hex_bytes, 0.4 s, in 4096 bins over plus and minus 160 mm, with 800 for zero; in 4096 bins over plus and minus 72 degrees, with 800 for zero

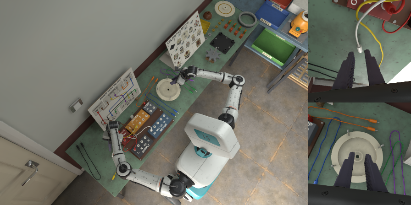R 215 1654 868, -38 91 17, 41 0 91, 23. L -207 1754 374, -8 92 -39, 98 0 -20, 23. Base. Camera 1825, 4 92 39, 100 -5 0

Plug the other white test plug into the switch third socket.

800800800800800800D108147FAA297E37B57D2D18800800800
